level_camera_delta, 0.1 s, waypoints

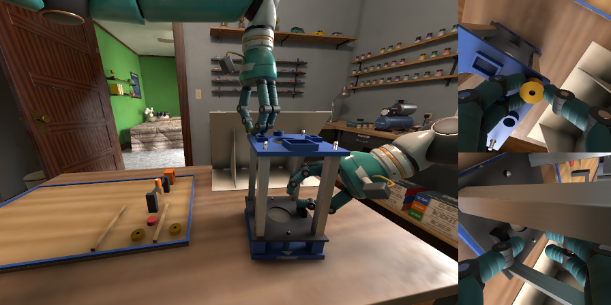R 153 188 293, -75 58 31, -54 -81 22, 22, tips 0 -20 145, 12 19 146, -12 19 146. L 56 48 345, 0 100 0, -50 0 87, 16, tips 0 16 144, 12 -17 146, -12 -16 146. Base. Head 19 17. Camera 286, 0 30 96, 100 0 0

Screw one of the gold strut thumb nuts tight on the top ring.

R500502500500499500505t500495502i500500500m500500500 L501500501500534501486t500479491i500519493m500516494 B500500500 E498500
